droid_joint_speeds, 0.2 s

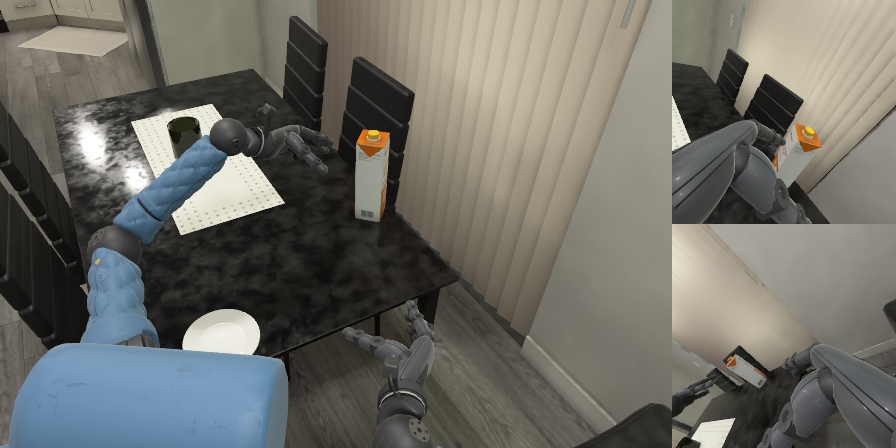R joints 96 13 -76 118 -155 55 -30, 513 189 944, -6 98 -19, 99 3 -16, 96, tips 17 -13 122, 29 106 123, 6 107 125, -18 107 121. L joints 22 82 28 92 75 -60 81, 622 609 987, 71 -48 -52, -50 -86 10, 96, tips 17 11 122, 29 -104 124, 6 -105 125, -13 -40 67. Torso joints 129. Camera 213 -240 1578, 35 68 -64, 89 -46 -1

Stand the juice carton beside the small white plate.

[0.00, -0.24, -0.08, -0.44, 0.00, -0.61, -0.26, 0.00, 0.000, 0.000, 0.000, 0.000, 0.000, 0.000, 0.000, 0.000, 0.000, 0.000, 0.000, 0.000, -0.48, 0.93, -0.64, -0.86, 1.49, 1.15, -0.85, 0.00, 0.000, 0.000, 0.000, 0.000, 0.000, 0.000, 0.000, 0.000, 0.000, 0.000, 0.000, 0.000, -0.009]
